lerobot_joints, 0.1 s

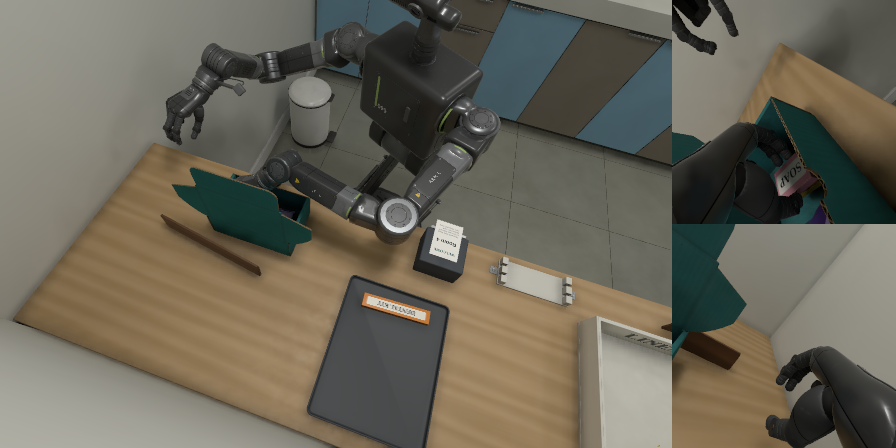R joints 44 49 -14 108 47 -68 16, 584 -321 1015, 42 7 -90, 89 15 43, 38, tips 15 20 124, 24 73 125, 6 74 125, -10 40 66, -22 39 60. L joints 84 10 -84 84 53 -58 11, 556 -102 891, 32 13 -94, -44 90 -3, 41, tips 15 -18 124, 24 -75 125, 7 -74 125, -10 -43 56, -22 -42 51. Torso joints 248. Base. Camera 764 433 1772, -37 -32 -87, -74 67 7
{"right_j1.pos": 44.4, "right_j2.pos": 48.7, "right_j3.pos": -13.6, "right_j4.pos": 108.2, "right_j5.pos": 46.7, "right_j6.pos": -68.5, "right_j7.pos": 16.4, "right_grip.pos": 40, "right_thumb_x.pos": 15.0, "right_thumb_y.pos": 20.2, "right_thumb_z.pos": 124.4, "right_index_x.pos": 23.6, "right_index_y.pos": 73.2, "right_index_z.pos": 125.3, "right_middle_x.pos": 5.9, "right_middle_y.pos": 73.6, "right_middle_z.pos": 124.9, "right_ring_x.pos": -9.8, "right_ring_y.pos": 40.2, "right_ring_z.pos": 66.2, "right_little_x.pos": -21.7, "right_little_y.pos": 39.0, "right_little_z.pos": 59.9, "left_j1.pos": 84.0, "left_j2.pos": 9.6, "left_j3.pos": -84.2, "left_j4.pos": 84.0, "left_j5.pos": 52.7, "left_j6.pos": -58.1, "left_j7.pos": 10.6, "left_grip.pos": 43, "left_thumb_x.pos": 14.9, "left_thumb_y.pos": -18.3, "left_thumb_z.pos": 124.4, "left_index_x.pos": 23.9, "left_index_y.pos": -74.9, "left_index_z.pos": 125.1, "left_middle_x.pos": 6.7, "left_middle_y.pos": -74.4, "left_middle_z.pos": 125.2, "left_ring_x.pos": -9.9, "left_ring_y.pos": -43.1, "left_ring_z.pos": 55.6, "left_little_x.pos": -22.0, "left_little_y.pos": -41.9, "left_little_z.pos": 50.5, "t1.pos": 247.8, "forward.pos": 0.0, "left.pos": 0.0, "turn_left.pos": 0.0}

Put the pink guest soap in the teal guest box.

{"right_j1.pos": 44.3, "right_j2.pos": 48.7, "right_j3.pos": -13.6, "right_j4.pos": 108.3, "right_j5.pos": 46.7, "right_j6.pos": -68.4, "right_j7.pos": 16.4, "right_grip.pos": 40, "right_thumb_x.pos": 15.2, "right_thumb_y.pos": 19.9, "right_thumb_z.pos": 124.0, "right_index_x.pos": 23.8, "right_index_y.pos": 74.0, "right_index_z.pos": 125.5, "right_middle_x.pos": 5.9, "right_middle_y.pos": 73.9, "right_middle_z.pos": 125.2, "right_ring_x.pos": -9.8, "right_ring_y.pos": 40.2, "right_ring_z.pos": 66.6, "right_little_x.pos": -21.5, "right_little_y.pos": 39.0, "right_little_z.pos": 60.0, "left_j1.pos": 86.6, "left_j2.pos": 9.6, "left_j3.pos": -82.3, "left_j4.pos": 84.7, "left_j5.pos": 55.4, "left_j6.pos": -60.7, "left_j7.pos": 9.8, "left_grip.pos": 49, "left_thumb_x.pos": 14.9, "left_thumb_y.pos": -13.3, "left_thumb_z.pos": 124.4, "left_index_x.pos": 23.9, "left_index_y.pos": -80.4, "left_index_z.pos": 125.1, "left_middle_x.pos": 6.7, "left_middle_y.pos": -79.9, "left_middle_z.pos": 125.2, "left_ring_x.pos": -10.0, "left_ring_y.pos": -42.3, "left_ring_z.pos": 57.5, "left_little_x.pos": -21.8, "left_little_y.pos": -41.4, "left_little_z.pos": 52.0, "t1.pos": 247.8, "forward.pos": 0.0, "left.pos": -0.1, "turn_left.pos": 0.0}
